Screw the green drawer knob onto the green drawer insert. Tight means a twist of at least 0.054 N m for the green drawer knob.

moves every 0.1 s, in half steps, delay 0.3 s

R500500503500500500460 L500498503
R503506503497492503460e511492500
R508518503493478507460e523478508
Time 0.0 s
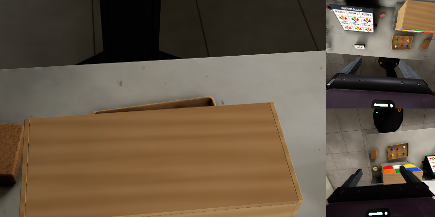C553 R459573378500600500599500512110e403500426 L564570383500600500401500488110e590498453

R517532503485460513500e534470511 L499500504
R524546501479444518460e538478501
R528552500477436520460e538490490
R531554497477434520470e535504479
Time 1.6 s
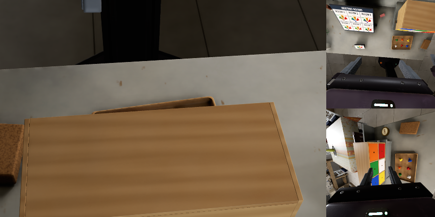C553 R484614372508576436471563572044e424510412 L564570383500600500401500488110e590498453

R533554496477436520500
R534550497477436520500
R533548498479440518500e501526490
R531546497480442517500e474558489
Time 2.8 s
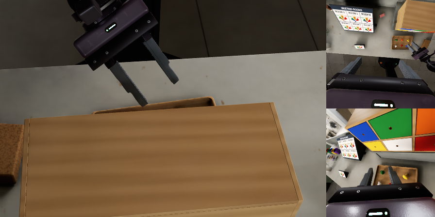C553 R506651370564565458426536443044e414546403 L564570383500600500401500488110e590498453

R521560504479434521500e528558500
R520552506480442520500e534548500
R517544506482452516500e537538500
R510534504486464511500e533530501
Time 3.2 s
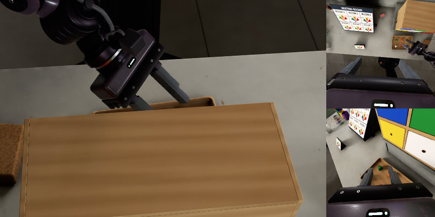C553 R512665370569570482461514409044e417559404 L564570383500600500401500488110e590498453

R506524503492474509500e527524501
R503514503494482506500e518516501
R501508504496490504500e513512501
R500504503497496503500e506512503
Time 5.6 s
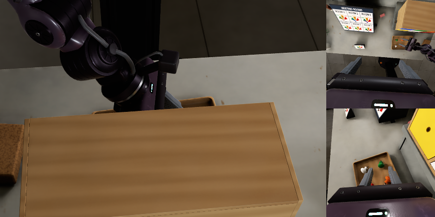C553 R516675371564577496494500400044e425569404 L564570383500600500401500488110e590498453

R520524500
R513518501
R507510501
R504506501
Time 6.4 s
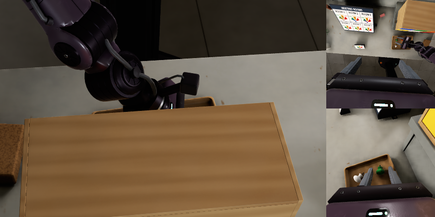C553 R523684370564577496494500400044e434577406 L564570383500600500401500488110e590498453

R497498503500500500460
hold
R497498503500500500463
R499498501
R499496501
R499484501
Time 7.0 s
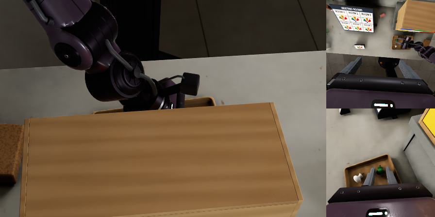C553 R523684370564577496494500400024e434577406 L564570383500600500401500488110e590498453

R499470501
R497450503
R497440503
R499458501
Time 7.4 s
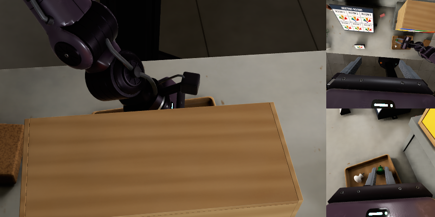C553 R523682370564577496494500400024e433575406 L564570383500600500401500488110e590498453

hold
hold
R499498501
R497496503500502497500
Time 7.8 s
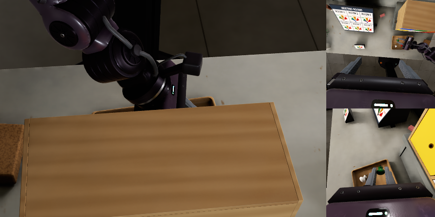C553 R523673370564577496494500400024e429569404 L564570383500600500401500488110e590498453

R496482501501512493500 L497498503
R496468499503526489500
R489454494503538483500
R482448493504546479500
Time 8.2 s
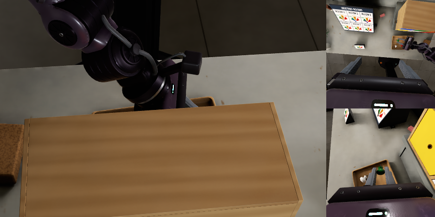C553 R523672370566575494490501401024e427569404 L564570383500600500401500488110e590498453

R476444493507548476500
R473446493507548476500
R470448490506550477500
R469450489506550477500
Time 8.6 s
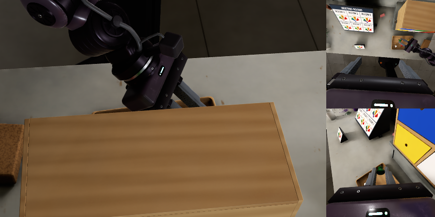C553 R520661368571566474459509409024e413570407 L564570383500600500401500488110e590498453

R467450487506550477500e462508521
R463452486506550477500
R463452483506550477500
R462456482506550477500
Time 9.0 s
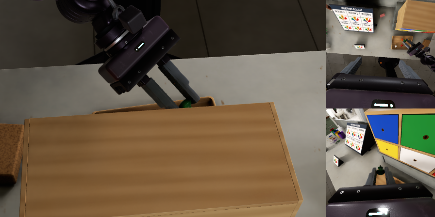C553 R513650366567556451431522432024e401572413 L564570383500600500401500488110e590498453

R463458475506550477500
R465462470504548479500
R473470470504542482500
R481480473503532486500
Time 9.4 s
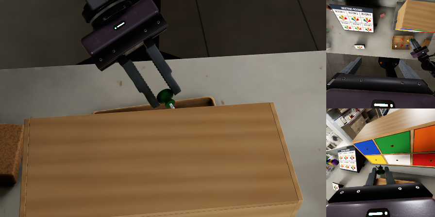C553 R505640361553548430415539463024e396575417 L564570383500600500401500488110e590498453

R491488480501522490500
R497494486500514494500
R499498493500508497500
hold
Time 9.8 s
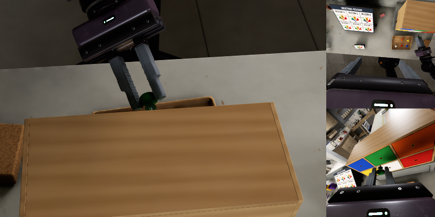C553 R500635355539545420414549486024e397578418 L564570383500600500401500488110e590498453

hold
R500498503
hold
hold
hold
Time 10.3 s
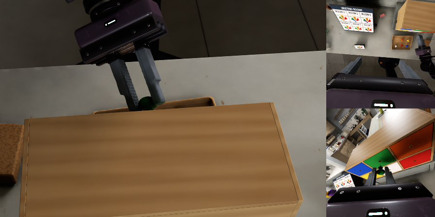C553 R500635353536545418414550489024e399579417 L564570383500600500401500488110e590498453

hold
R499498496
R500496489499502499500
R501496490
R501498493
R500498494
R499498496
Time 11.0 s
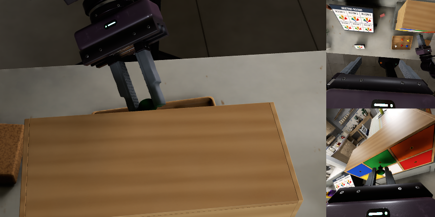C553 R501635351536544418414551490024e399579417 L564570383500600500401500488110e590498453

R499498496
hold
R499498499
R499498499
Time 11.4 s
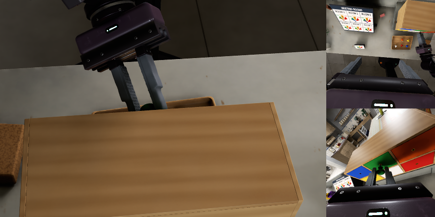C553 R501635350536544418414551490024e400579417 L564570383500600500401500488110e590498453

R500498497
hold
R500498497500500500500
hold
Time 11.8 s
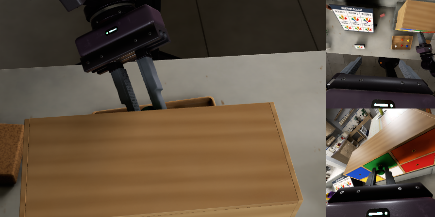C553 R501635349536544418414550490024e400579417 L564570383500600500401500488110e590498453

hold
R499498499501500484500
R499498499504500467500
R499498499504500462500e492510511
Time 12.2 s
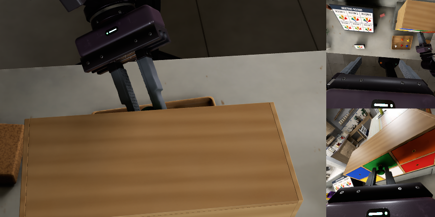C553 R501635349536545418414550490024e400579417 L564570383500600500401500488110e590498453

R499498499504502462500
R500496500504502462500
R500496500504500462500
R500496500504500462500
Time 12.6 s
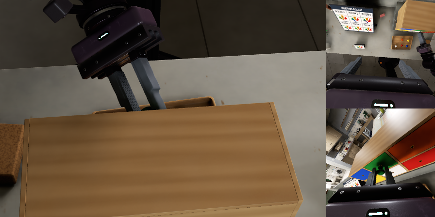C553 R501635349546538419428569491024e397581420 L564570383500600500401500488110e590498453

R500496500504502462500
R500496500504502462500
R500496500504500462500
R500496500504500462500
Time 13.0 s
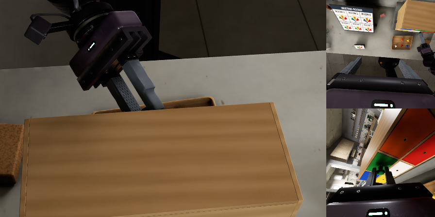C553 R501635349555526420451587494024e396585424 L564570383500600500401500488110e590498453

R500496500504502462500e516522507
R500496500504502462500
R500496500504500462500
R500496500504500465500
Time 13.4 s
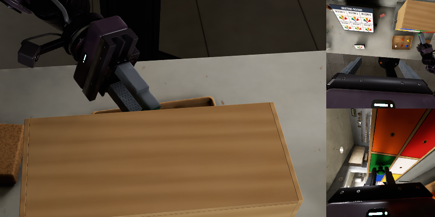C553 R501635349560511421478597497024e397591426 L564570383500600500401500488110e590498453

R500496500504502465500
R500496500504502462500
R500496500504500465500
R499496504503500477500
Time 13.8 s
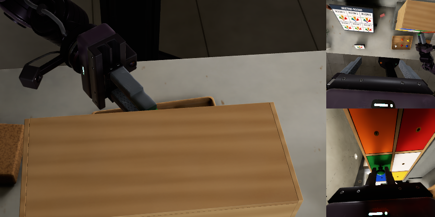C553 R501635349561497421506600500024e402597430 L564570383500600500401500488110e590498453

R499496507
R500496508
hold
hold
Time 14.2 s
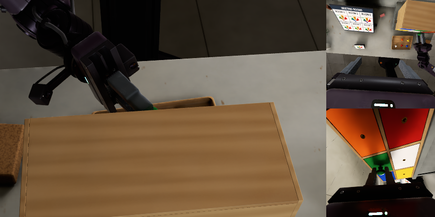C553 R501635349559486421526596503024e405601432 L564570383500600500401500488110e590498453

hold
hold
R500496497
R500496494500500500515
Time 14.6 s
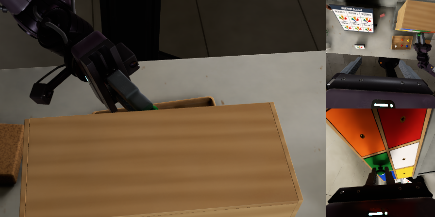C553 R501635350559486421526596503024e405601432 L564570383500600500401500488110e590498453

R500496494500500500511
hold
hold
R500498500
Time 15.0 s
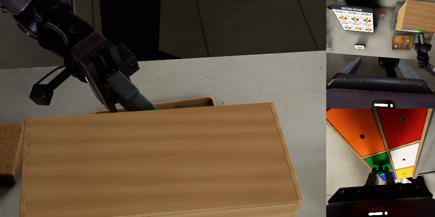C553 R501635349559486421526596503024e405601432 L564570383500600500401500488110e590498453

hold
R499500504500502503500
R499500504499510510500
R499500504499520516500
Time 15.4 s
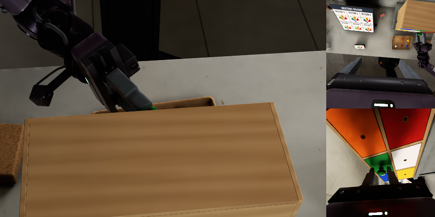C553 R501634348559486421526596503035e405601432 L564570383500600500401500488110e590498453

R500500503497524520500
R500500503499524521500e520506494
R499498501499524521500
R499498501499524521500
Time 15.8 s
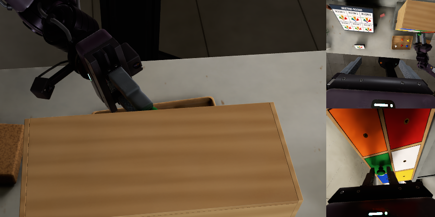C553 R501635349552490415518598500035e407602432 L564570383500600500401500488110e590498453

R497500503499524521500
R499498504497524520500
R497498503497524520500
R499498501499524521500
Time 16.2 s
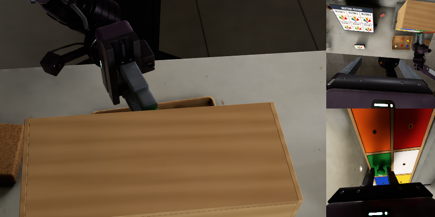C553 R501635349537497407501600497035e412604432 L564570383500600500401500488110e590498453

R499498501499524521500
R497498503497524520500
R499498504497514511500
hold
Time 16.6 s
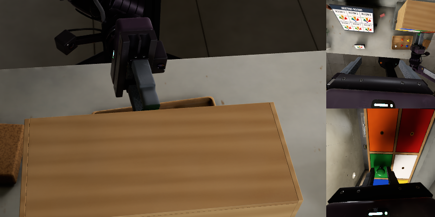C553 R501635349520500402484599497035e421608433 L564570383500600500401500488110e590498453

hold
R496498501
R497498503500500500500
R499498501
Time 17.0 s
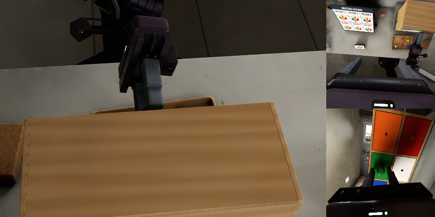C553 R501635349512500401477597497035e425609433 L564570383500600500401500488110e590498453

R499498501497500525500
R499498501490500572500
R499498501486500605500e504492490
R499498501488500615500e504498499
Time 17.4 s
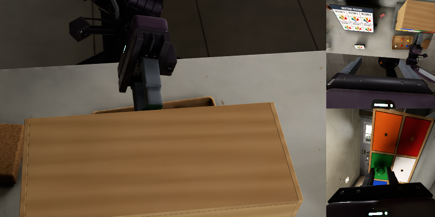C553 R501635349512500401474597497035e425609433 L564570383500600500401500488110e590498453

R497498503486502616500e503502503
R497498503486500616500
R499498501486500616500
R497498500486500616500
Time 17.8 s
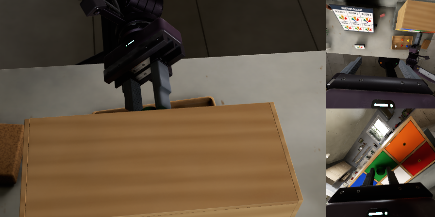C553 R501635349511500401414550490035e426608432 L564570383500600500401500488110e590498453

R499498501491500589496
R499498501495500542500
hold
R497498503500500500500
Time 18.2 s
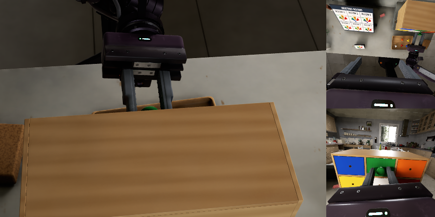C553 R501635349511500401406467489035e426605428 L564570383500600500401500488110e590498453

R497498503501500499496
R497498503
R497498503500500500496
hold
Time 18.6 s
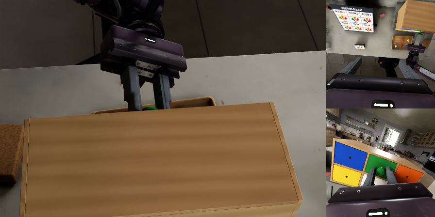C553 R501635349511500401410457490027e426605428 L564570383500600500401500488110e590498453

R497498503499500499496
hold
R499498501503500475500
R497498500508500432500
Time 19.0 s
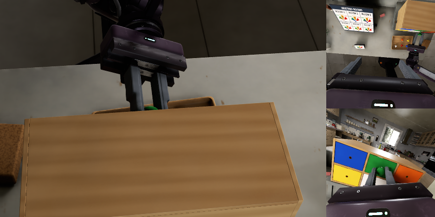C553 R501635349511500401410457490024e426605428 L564570383500600500401500488110e590498453

R497498500511500401500
R497498500512500391500e502516521
R499498499512500391500
R499498499512500391500
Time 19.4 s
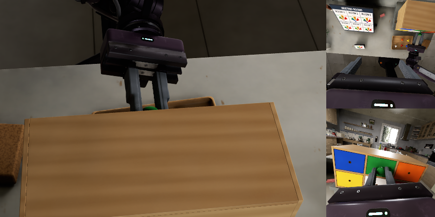C553 R501635349512500401401490488024e426607431 L564570383500600500401500488110e590498453

R499498499514500390500
R499498499514500390500e506516523
R499498499512500391500
R499498499512500391500
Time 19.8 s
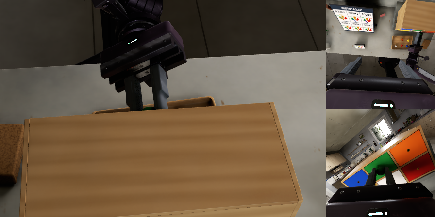C553 R501635349512500401427568491024e425611437 L564570383500600500401500488110e590498453

R499498499512500391500
R499498499514502390500e513514527
R499498499514500390500
R500496497511500390500
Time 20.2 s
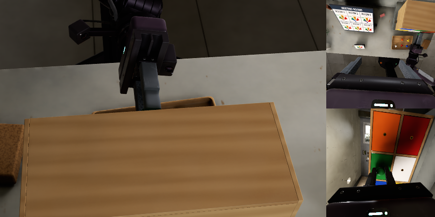C553 R501635349512500401501600500024e426615444 L564570383500600500401500488110e590498453

R499496499512500391500
R499496499512500391500e516512530
R499496499511500390500
R499496499512500388500
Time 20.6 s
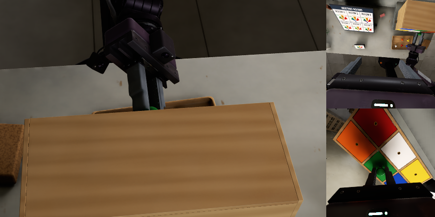C553 R501635349511500401575566508024e429618452 L564570383500600500401500488110e590498453

R499496499514500390500
R499496499512500391500e524506530
R499496499512500391500
R499496499511500390500
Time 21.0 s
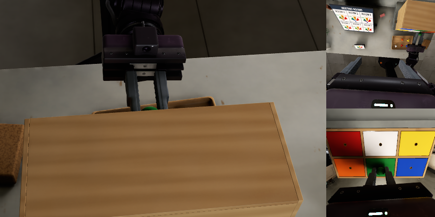C553 R501635349512500401598487511024e433621460 L564570383500600500401500488110e590498453

R499496499511500390500
R499496499512500391500e534502531
R499496499514500390500
R499498499512500388500
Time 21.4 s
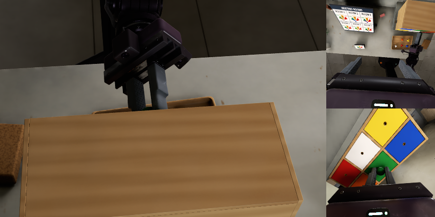C553 R501635349512500401556417507024e439622469 L564570383500600500401500488110e590498453

R497498497512502391500e533496521
R497498500512502391500e517498506
R497498500512500391500e508498500
R499498499511500390500e506498497
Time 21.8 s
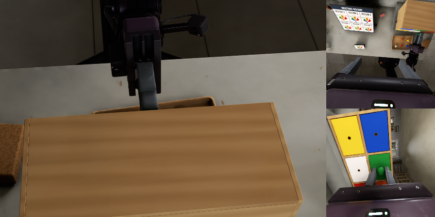C553 R501635348512500401476403497024e446622476 L564570383500600500401500488110e590498453

R499498499510500414500e506500494
R499498499504500459500
hold
hold
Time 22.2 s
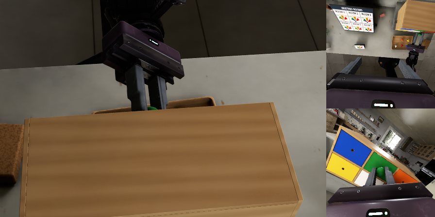C553 R501635348511500401413451490024e447622477 L564570383500600500401500488110e590498453

hold
R497498500500500500515
R497498500500500500508
hold
R499498499500500503500
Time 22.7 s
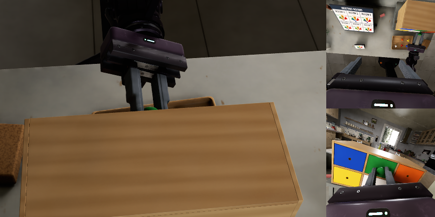C553 R501635348511500401409461490024e447622477 L564570383500600500401500488110e590498453

R499500501500500503496
hold
hold
hold
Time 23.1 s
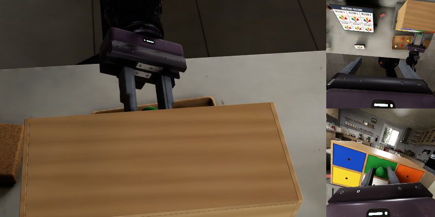C553 R501635348511500401409460490039e447622477 L564570383500600500401500488110e590498453

R499498501500500500497
hold
R499498501497500525500
R499498504492500568500
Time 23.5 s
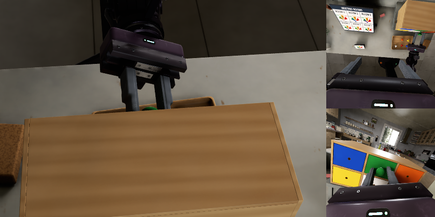C553 R501635348511500401409460490035e447622477 L564570383500600500401500488110e590498453

R497498503488500598500e464504462
R497498503488500609500
R497498503488500609500
R497498503488500609500e469496458
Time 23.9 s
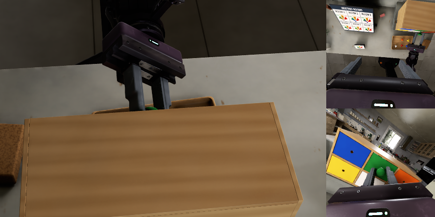C553 R501635348511500401436424493032e443622472 L564570383500600500401500488110e590498453

R497498503488500609500
R497498503488500609500
R499500504488500609500e479492456
R497498503488500609500
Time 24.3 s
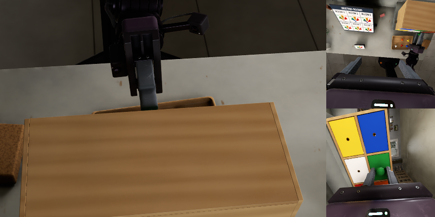C553 R501635348512500401514401502032e435622464 L564570383500600500401500488110e590498453

R496498501488500609500
R499498501486500608500e487488459
R499498501486500608500
R499498501488502609500
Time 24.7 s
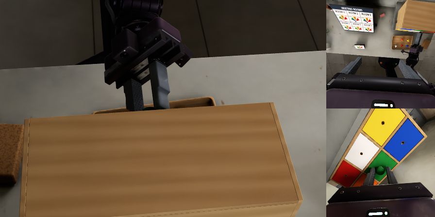C553 R501635349512500401583445510032e430620456 L564570383500600500401500488110e590498453

R497498503488502609500e491484460
R499498501488500609500
R497498500488500609500
R497498503488500609500
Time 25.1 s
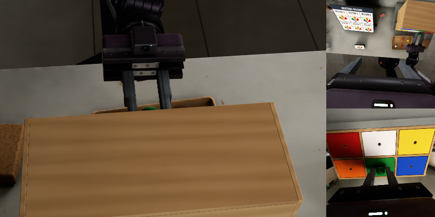C553 R501635349511500401596525511032e427617448 L564570383500600500401500488110e590498453

R499498501488500609500e497482463
R499498501488500609500
R499498501488500609500
R499498501488500609500e503480469
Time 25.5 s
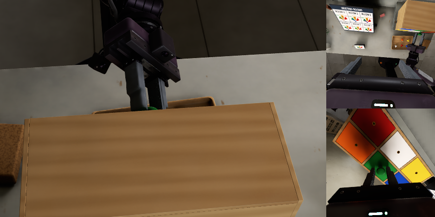C553 R501635349512500401546589506032e426613440 L564570383500600500401500488110e590498453

R497498503485500609500
R497498503486500610500
R499500501488502609500
R499498501488500609500e504492487
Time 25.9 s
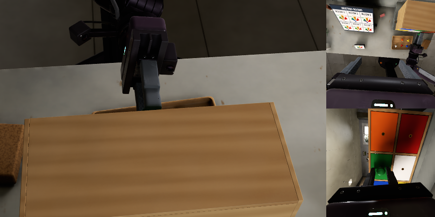C553 R501635349512500401465593496032e425609434 L564570383500600500401500488110e590498453

R500498503488500609500e501500499
R497498503488500609500
R497498503488500609500
R499498501488500609500
